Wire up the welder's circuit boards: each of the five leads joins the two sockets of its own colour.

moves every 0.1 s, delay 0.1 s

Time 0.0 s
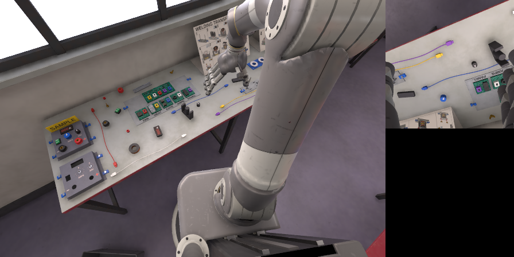C560 R545644390500600500401500487153t500408676i530590678m500590678r470590678e543527304

hold
Ri500503499r500503499
Ri500513494r500513494
Ri500520490r500520490
Ri500527483r500527483
Ri500521485r500521485
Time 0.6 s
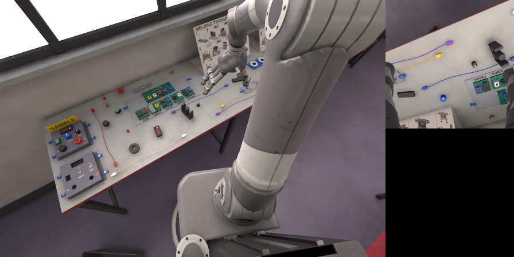C560 R545644390500600500401500487153t500407676i530610668m500590678r470610668e543527304

Ri500513489r500513489
Ri500507494r500507494
hold
Rt500501500m500499500
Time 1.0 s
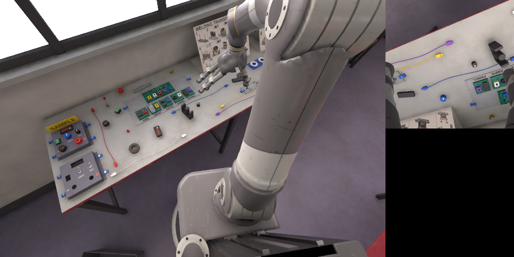C560 R545644390500600500401500487153t500407676i530625657m500590678r470625657e543527304

Rt500509500m500491500
Rt500512500m500488500
Rt500511499m500489499
Rt500509499m500490499
Rt500507500m500489500
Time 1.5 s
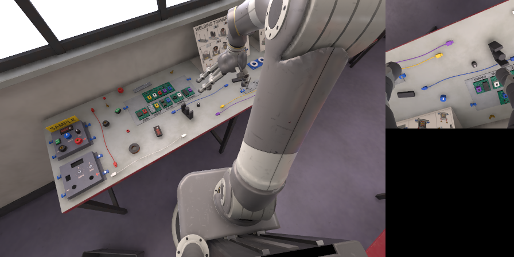C560 R545644390500600500401500487133t500420676i530625657m500576678r470625657e543527304

Rt500507500m500488500
Rt500507500m500495500
Rt500507500m500495500
Rt500508500m500496500
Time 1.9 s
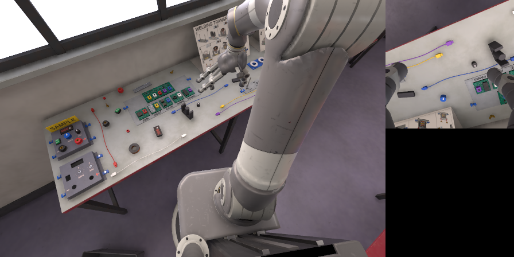C560 R545644390500600500401500487114t500428676i530625657m500565678r470625657e543527304

Rt500499500m500497500
Rt500509501i500496504m500479500r500496504
Rt500501499i500500501m500499500r500500501
Rt500504499
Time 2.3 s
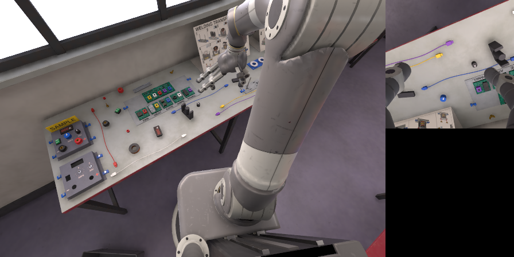C560 R545644390500600500401500487096t500434677i530624658m500553678r470624658e543527304

hold
Ri500501499r500501499
hold
Rm500501500
Ri500502498r500502498
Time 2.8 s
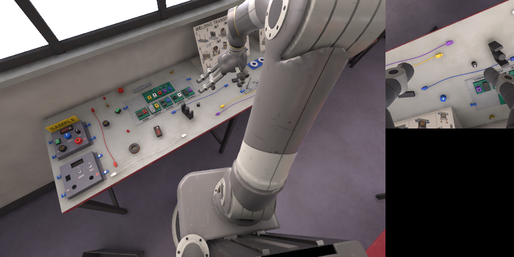C560 R545644390500600500401500487102t500436676i530623659m500561678r470623659e543527304

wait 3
R501500500
R503502500500500499500
R506504501501499497500
R508505501501499496500
R510506501501499496500
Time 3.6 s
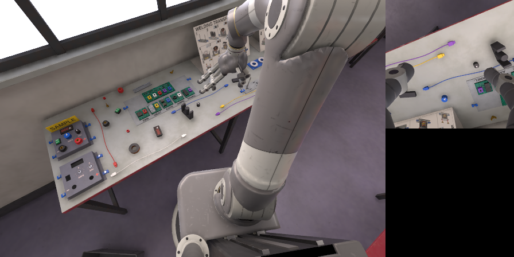C560 R547646390503600501401503486102t500436676i530623659m500561678r470623659e543527304

R513507501502499495500
R516508502503498493500
R518508503503497492500e494501502
R519509503503497491500e492501503
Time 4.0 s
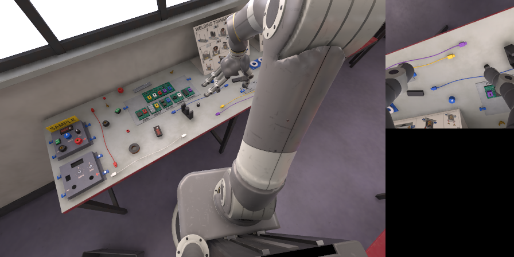C560 R553649391512599504402512484102t500436676i530623659m500561678r470623659e542528305

R520510504503497491500e493501503
R521509504504496491500
R521509505504494490500
R520509506505493489500
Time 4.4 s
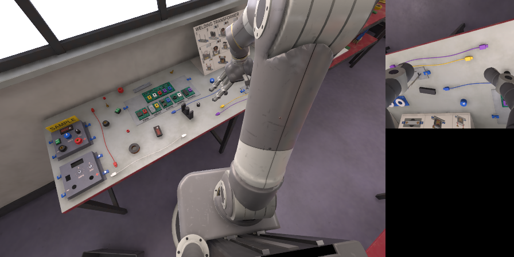C560 R563653393525596510406526479102t500436676i530623659m500561678r470623659e540528307

R519509506505492490500e490502503
R518508506505491490500e488502503
R516507507505490490500e489502503
R513507507505489491500e489502503
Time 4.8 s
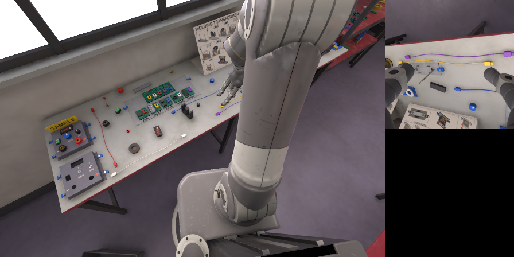C560 R572657397537590521415542470102t500436676i530623659m500561678r470623659e535529309

R509507507505488492500e488502502
R504507506505486493500e487502502
R500508504504484495500e486502501
R494509502502483496500
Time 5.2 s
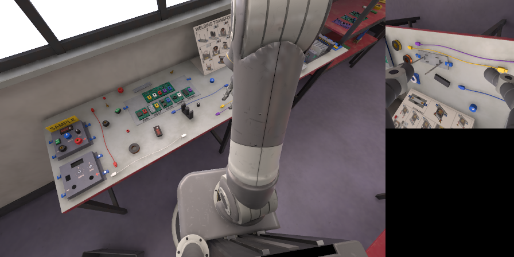C560 R575660400541584535427554457102t500436676i530623659m500561678r470623659e530530310

R487509501500481496500
R479509501499478497500
R471507503499475498500
R466502505499473500500
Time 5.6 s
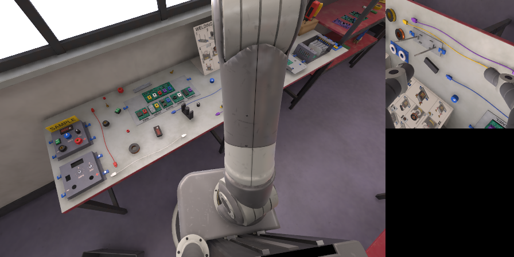C560 R568664401532582547447557437102t500436676i530623659m500561678r470623659e523531309

R466498506500475503500e497497493
R473495505501480506500e500497493
R477493502501484509500e502497494
R479492498500486510500e503497495
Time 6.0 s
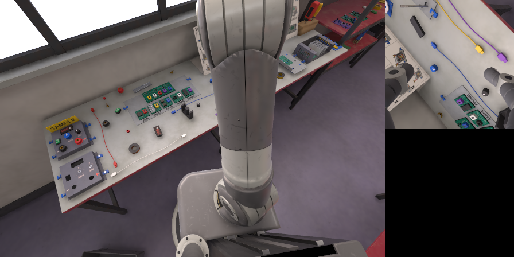C560 R553663403510583555469555422102t500436676i530623659m500561678r470623659e522530306

R480493495499487510500e502498496
R480495491498487510500e500499498
R479497487496487510500e498500500
R480498483494487509500e495502501
